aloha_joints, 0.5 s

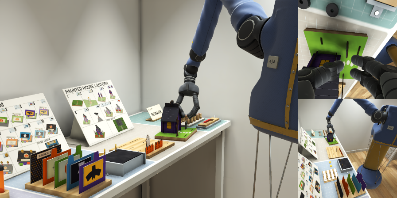R joints 26 125 -113 96 9 50 -54, 15 -891 83, 30 37 -88, -75 67 2, 12, tips 0 -18 176, 15 17 178, -15 17 178. Torso joints 715. Base. Camera 1143 1126 551, -41 -90 -17, -91 41 0
[0.448, 2.189, -1.965, 1.676, 0.165, 0.875, -0.935, 0.08, 0.000, -0.018, 0.176, 0.015, 0.017, 0.178, -0.015, 0.017, 0.178, 0.715, 0.000, 0.000, 0.000]

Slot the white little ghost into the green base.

[0.248, 2.426, -1.816, 2.041, 0.081, 0.381, -0.958, 0.08, 0.000, -0.018, 0.176, 0.015, 0.016, 0.178, -0.015, 0.017, 0.178, 0.714, 0.000, 0.000, 0.000]
